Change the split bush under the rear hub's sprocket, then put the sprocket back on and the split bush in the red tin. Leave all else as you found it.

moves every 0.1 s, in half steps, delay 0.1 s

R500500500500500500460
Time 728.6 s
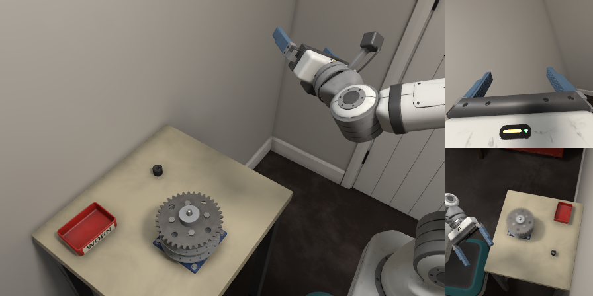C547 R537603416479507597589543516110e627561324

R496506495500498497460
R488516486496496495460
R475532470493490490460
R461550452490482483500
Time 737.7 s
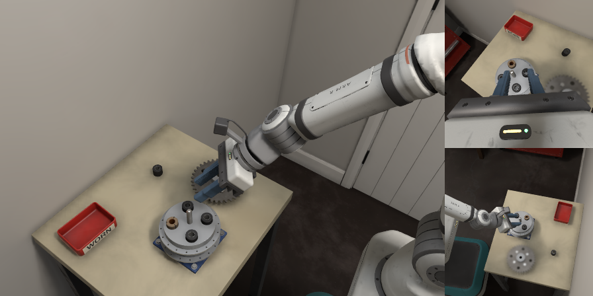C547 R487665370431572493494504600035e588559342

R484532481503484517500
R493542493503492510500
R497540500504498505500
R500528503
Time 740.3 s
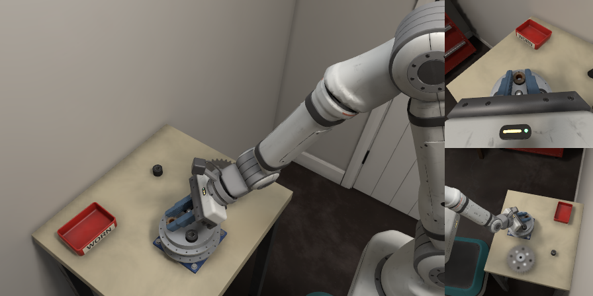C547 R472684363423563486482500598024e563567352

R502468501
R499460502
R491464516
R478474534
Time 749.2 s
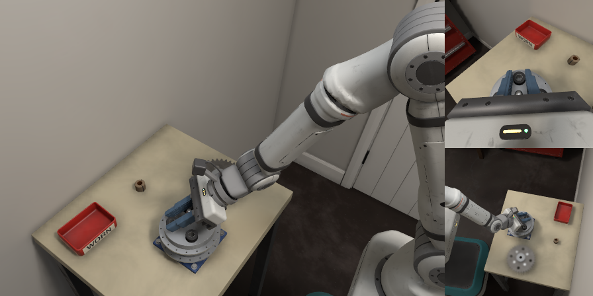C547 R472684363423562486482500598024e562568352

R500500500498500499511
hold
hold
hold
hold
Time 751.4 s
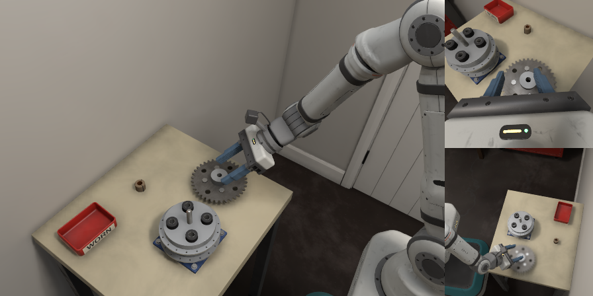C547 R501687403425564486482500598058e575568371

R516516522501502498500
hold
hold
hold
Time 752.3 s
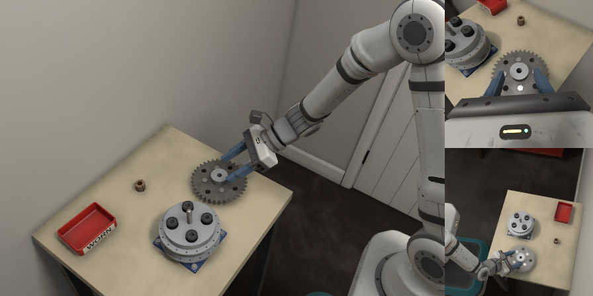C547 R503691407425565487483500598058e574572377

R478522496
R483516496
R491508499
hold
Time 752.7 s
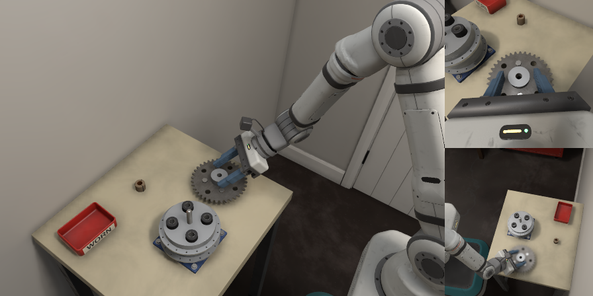C547 R498696406425565487482500598058e569575380

hold
R500500500501500498460
R500500500501500498460
R500498500500500500460
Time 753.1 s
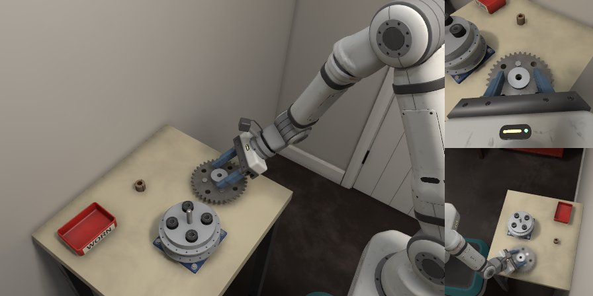C547 R498696406425565487483500598055e569575380

R501498498499500502460
R500498500500500500490
R500498500500500500490
R500498500500500500490
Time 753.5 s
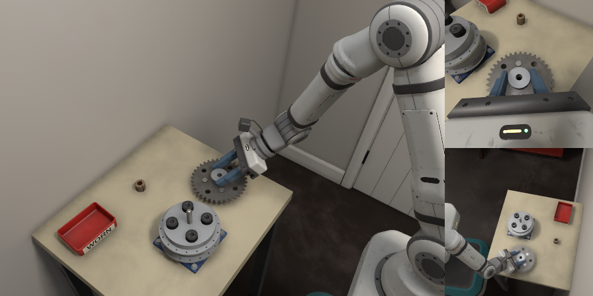C547 R498696406426565487482500598044e569575380

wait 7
R502496501
hold
hold
hold
R501484498
R500468497
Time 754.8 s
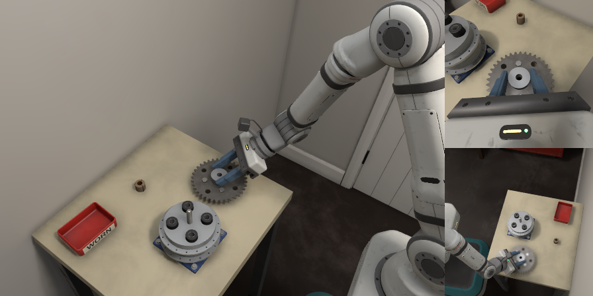C547 R498696406426566487482500598044e569575379

R499442492
R498420486
R493408473
R486408458
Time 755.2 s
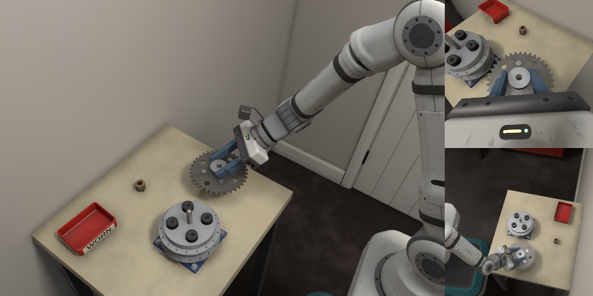C547 R497683404426566487483500598044e574569372

R476418441
R471430427
R469448416
R465460411
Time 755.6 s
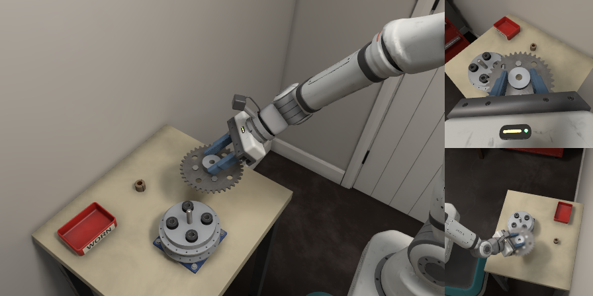C547 R492668391426566487483500599044e582562356

R463466407
R465474408
R468494418
R475518433
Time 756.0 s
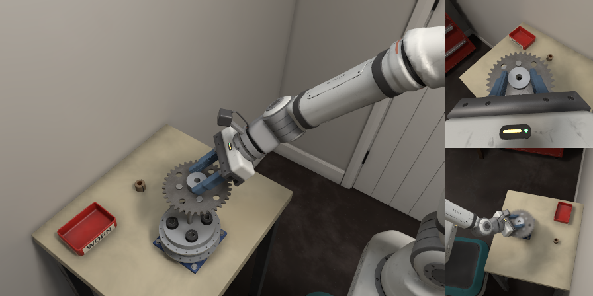C547 R484662372426566487483499599044e586559346

R485530460
R494528484
R500514500
R502504501
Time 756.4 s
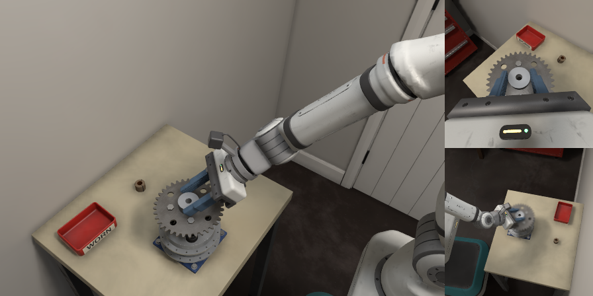C547 R481668365426566487483500598044e582560345

hold
hold
R502502501
R503510500
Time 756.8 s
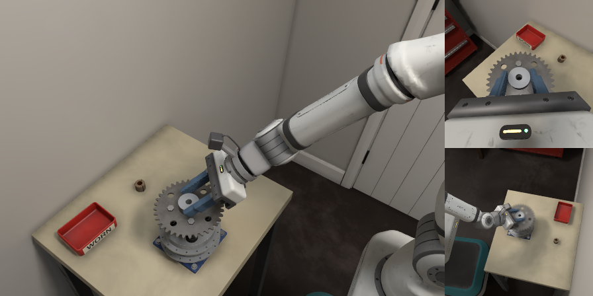C547 R481668365426566487483500598044e582560345

R503520500
R501526498
R500530500
R500528500
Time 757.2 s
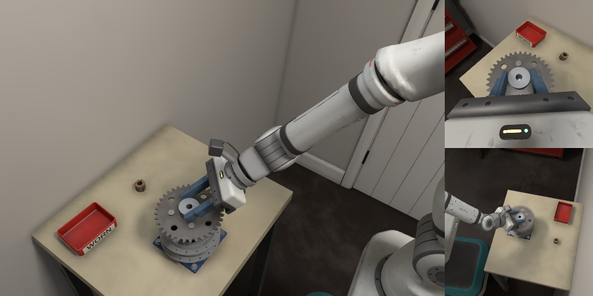C547 R481673365426566487483500598044e578561347

R502526501
R502520501
R503512500
hold
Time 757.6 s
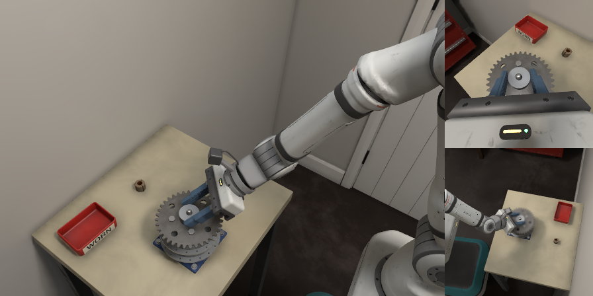C547 R481679365426566487483500598044e573563349

hold
hold
R500500500500500500512
hold
hold
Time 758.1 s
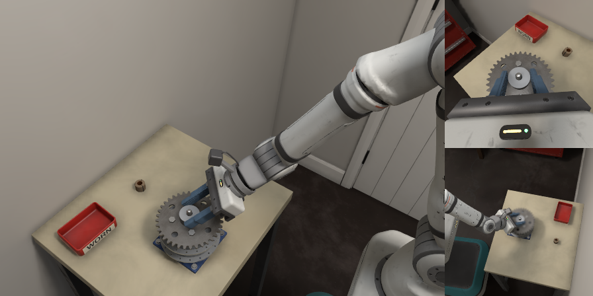C547 R481679365426566487483500598044e573563350

hold
hold
hold
R500496500
R500484500
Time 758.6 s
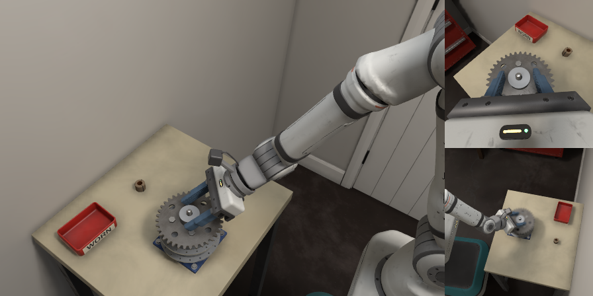C547 R481679365426566487483500598056e573563350

R498466503
R490442515500498500500
R476430534
R458460559500498497500
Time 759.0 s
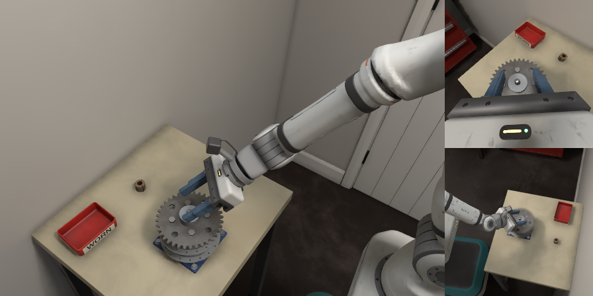C547 R480670367426566487482500598056e577561348

R444504578500498497485
R435540587500498497500
R438554586500498500500
R441558583500496500500
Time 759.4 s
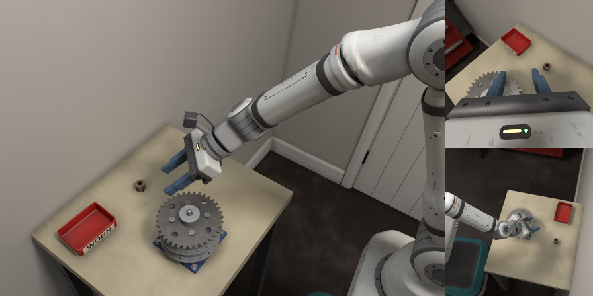C547 R468672383427567485480500598047e570565355

R442560581
R446562575501498498500
R455564563
R471556541
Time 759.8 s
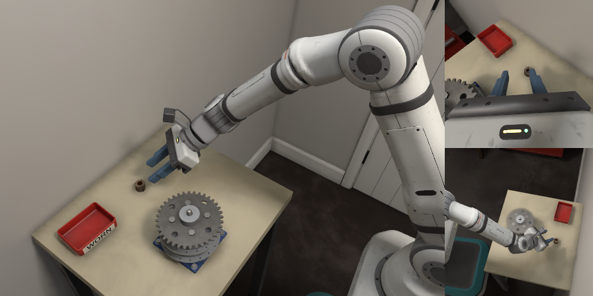C547 R456685399428568483478500598041e554577369

R487542518
R497520500
hold
hold
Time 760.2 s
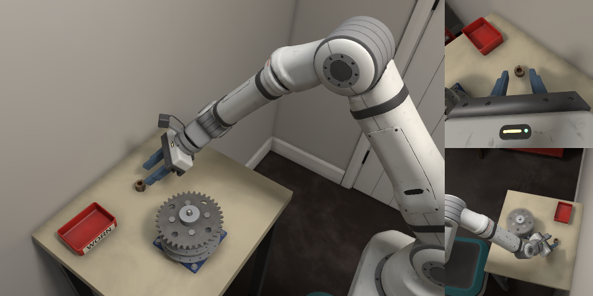C547 R454693402428568484478500598041e548584375

R500498500
R500500500
R493506500
R485514497
R476522495
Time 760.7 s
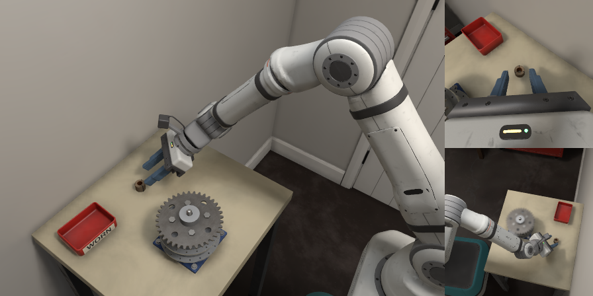C547 R453693402428567484478500598041e548585375

R475526494
R478522496
R483516496
R491506499
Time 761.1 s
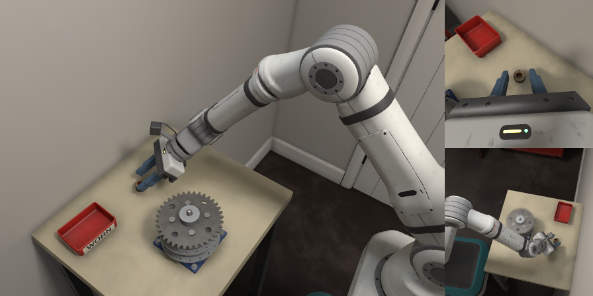C547 R448698401428568484478500598041e543589376

hold
hold
R500500500500500500460
hold
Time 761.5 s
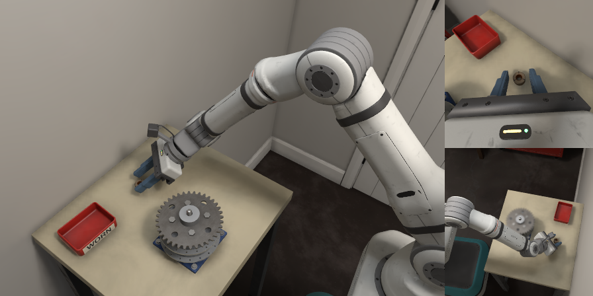C547 R447699401428567484478500598041e542590376

hold
hold
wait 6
R501502498
hold
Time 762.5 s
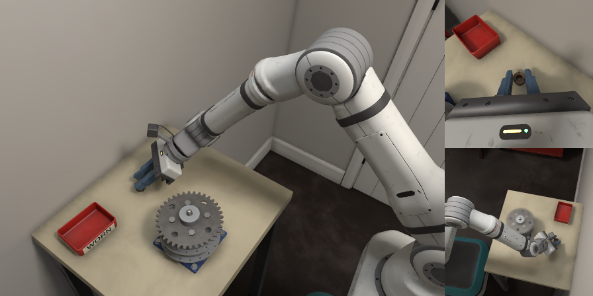C547 R447699401428567484478500598024e542590376

hold
hold
R500486500
R498468496
R487442483500498500500
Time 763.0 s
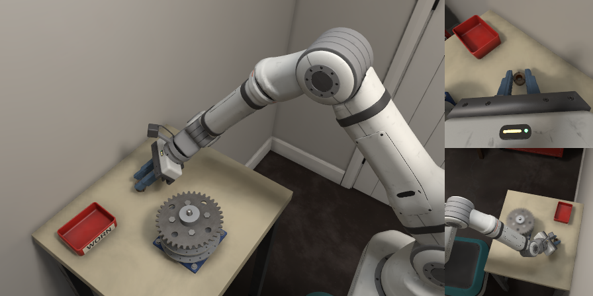C547 R447698401428568484478500598024e542589376

R474428467
R455444443500496500500
R440474422500494500500
R429500410500494500500
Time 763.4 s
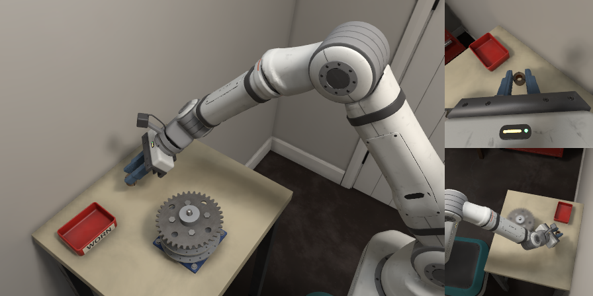C547 R442686394428568483477500597024e545584370

R429510410500494500500
R432512412499494502500
R438512421
R453510442502496501500
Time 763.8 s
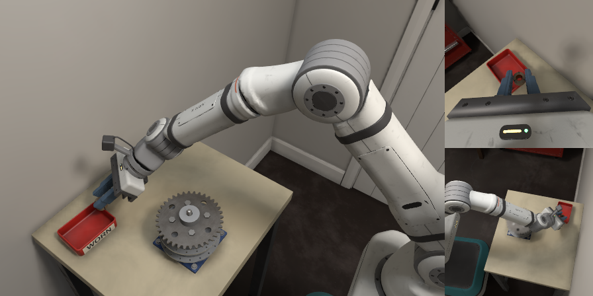C547 R428687376429568479472500596024e536588362

R471506462
R487502483
R496500495
hold
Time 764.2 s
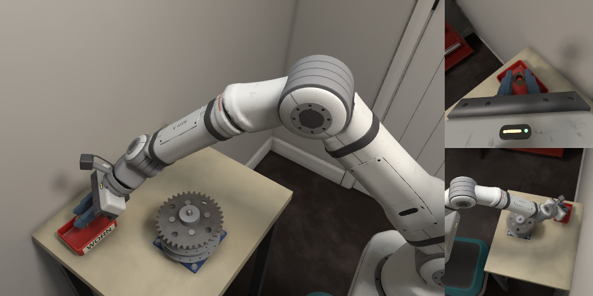C547 R420689367429568479471500596024e532591358

hold
R500508500
R500520500
R499532502497500500500
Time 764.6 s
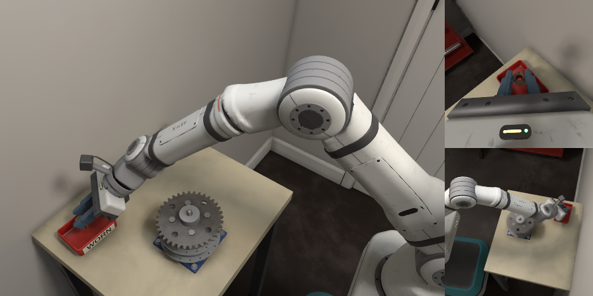C547 R420690367429568479471499596024e532591358

R499538502
R500534500
R500522500
R500512500
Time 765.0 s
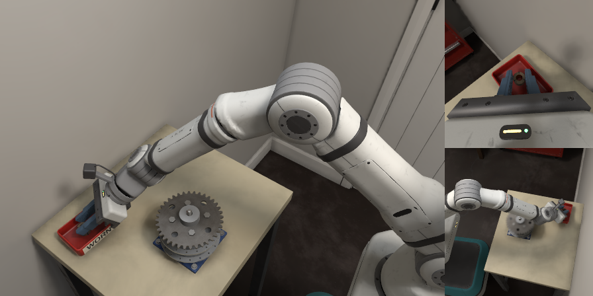C547 R420698367429567478471501596024e528595359

R500504500
hold
hold
R500502500500500500510
R500502500500500500509
